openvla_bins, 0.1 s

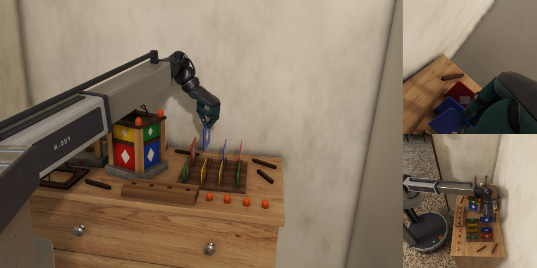R 23 -36 1297, -3 95 32, 99 8 -12, 0, tips 15 40 123, 23 55 121, 6 53 124, -8 29 67, -17 30 58. Base. Camera 1492, 3 -95 -33

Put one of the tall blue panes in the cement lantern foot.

119 113 125 126 126 128 0 128 128 128 128 128 128 128 128 128 128 128 127 129 128 127 128 128 128
